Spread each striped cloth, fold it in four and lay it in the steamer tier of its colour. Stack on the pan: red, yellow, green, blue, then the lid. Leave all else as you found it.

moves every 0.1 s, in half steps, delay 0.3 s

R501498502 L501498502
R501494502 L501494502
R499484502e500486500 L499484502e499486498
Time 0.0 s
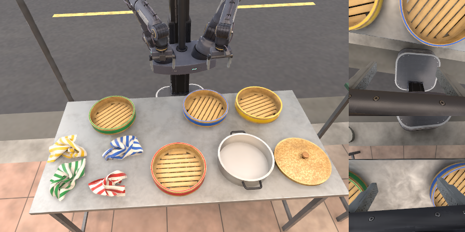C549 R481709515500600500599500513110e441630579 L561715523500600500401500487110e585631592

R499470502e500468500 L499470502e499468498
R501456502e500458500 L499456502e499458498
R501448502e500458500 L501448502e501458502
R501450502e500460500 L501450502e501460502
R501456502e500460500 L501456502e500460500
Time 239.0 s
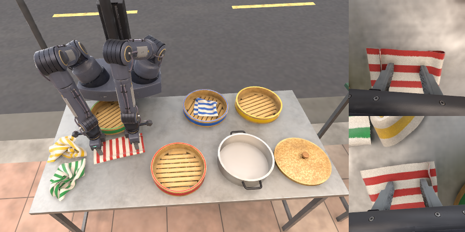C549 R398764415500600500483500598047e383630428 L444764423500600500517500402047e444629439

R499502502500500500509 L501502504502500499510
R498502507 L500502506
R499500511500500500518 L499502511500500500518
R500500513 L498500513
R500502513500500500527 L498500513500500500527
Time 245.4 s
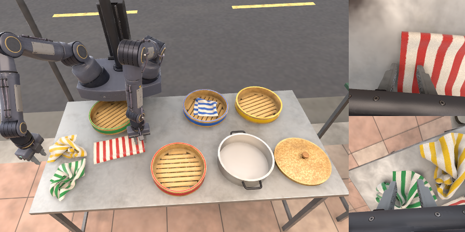C549 R343733383500600501521499598036e340620440 L450764426498600500403498477036e458628435

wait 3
L501504502500500500500
L499504502499500502495
L496502501
L496502501500500500489
L494502502500500500500
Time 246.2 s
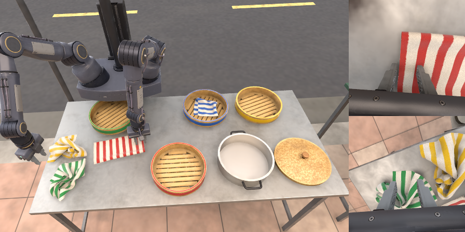C549 R343733383500600501521499598036e340620440 L450765426497600499403497477035e459628435

L494504502500500500494
L494502500
L494504500501500502494
L494504500
L496502501500500500496
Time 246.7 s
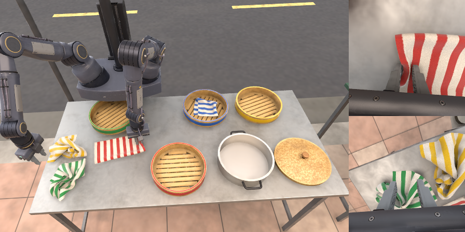C549 R343733383500600501521499598036e340620440 L448765425496600499403496477018e458629435

L494502502
L494504502500500500495
L492504502500500500495
L494502502
hold
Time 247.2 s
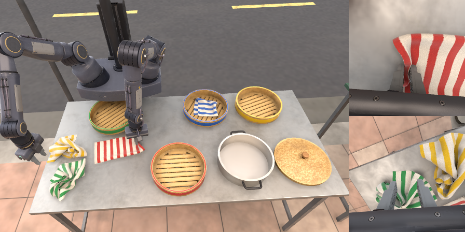C549 R343733383500600501521499598036e340620440 L446765425495600499403495477009e458629435

hold
hold
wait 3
L498486501
L494472500
L488468501
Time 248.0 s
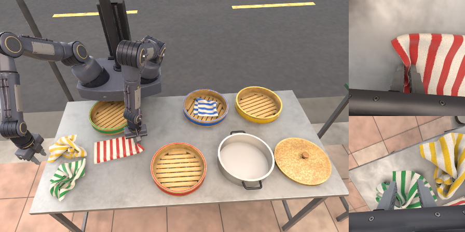C549 R343733383500600501521499598036e340620440 L445765425495600499403495477009e457629435

L485468500
L484466496
L482466495
L478470496501500498500
L476472495500500494500
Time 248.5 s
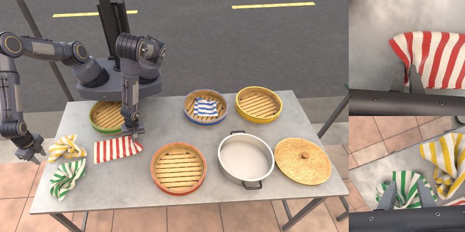C549 R343733383500600501521499598036e340620440 L442756424495600499403495477008e458622440

L469472494502500493500
L464472492502500493500
L459472489502500491500
L458474491502500491500
L474486497
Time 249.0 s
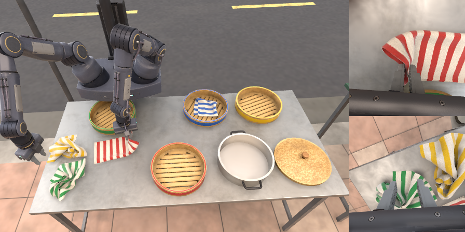C549 R343733383500600501521499598036e340620440 L434749422500600500403500477008e451617445

L494496500
hold
hold
hold
hold
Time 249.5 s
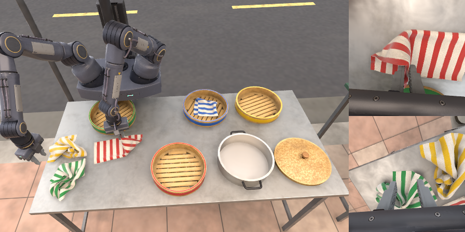C549 R343733383500600501521499598036e340620440 L428745420504600501403504477008e446616447

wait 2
L521510507499500502500
L536520510
L543524512499500504500
L539524512
L534524511497500503500
L529524508497500503500
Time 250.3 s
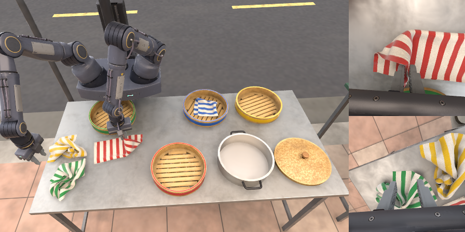C549 R343733383500600501521499598036e340620440 L433748422502600501403503477008e450617445

L528526509
L525530507
L523532506
L521530507
L516522506
